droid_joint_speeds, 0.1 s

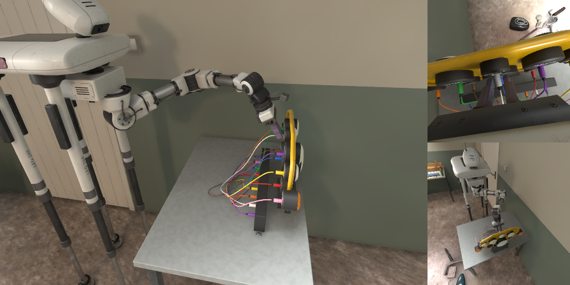R joints -52 102 81 92 -82 -76 -43, 885 44 1042, 50 0 -86, 0 -100 0, 22. Torso joints 616. Base. Camera 843 -855 1517, -20 84 -50, 98 22 -3

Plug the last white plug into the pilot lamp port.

[-0.10, 0.12, -0.15, 0.14, -0.13, -0.18, -0.04, 0.80, 0.000, 0.000, 0.000, 0.00]
